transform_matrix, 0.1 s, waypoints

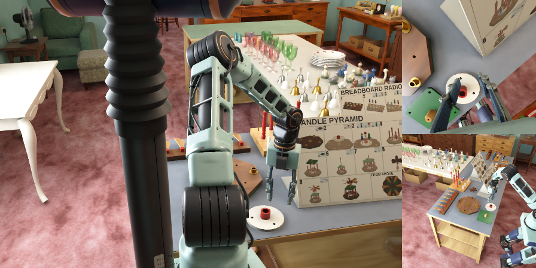R 365 -381 69, -1 0 -100, -67 -74 0, 50. Base. Camera -455 211 794, 83 -33 -45, -38 -93 -2
matrix: 0.739 -0.674 -0.010 0.365 -0.674 -0.739 0.003 -0.381 -0.009 0.005 -1.000 0.069; gripper: 0.050
base: 0.000 0.000 0.000

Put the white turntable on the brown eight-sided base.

matrix: 0.744 -0.668 -0.007 0.364 -0.668 -0.744 0.001 -0.381 -0.006 0.004 -1.000 0.071
